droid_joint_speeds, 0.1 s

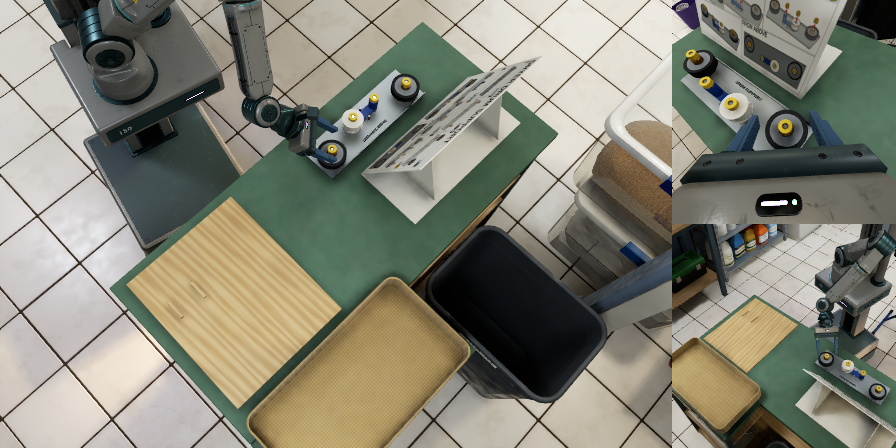R joints -74 45 -53 124 124 51 56, 499 347 92, 40 61 -69, 83 -56 -1, 72. Torso joints 492. Base. Camera 1082 -72 1486, -27 21 -94, 53 84 4

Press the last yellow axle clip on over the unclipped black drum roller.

[-0.46, -0.52, -0.36, 0.17, -0.44, -0.31, 0.33, 0.07, 0.000, 0.000, 0.000, 0.00]
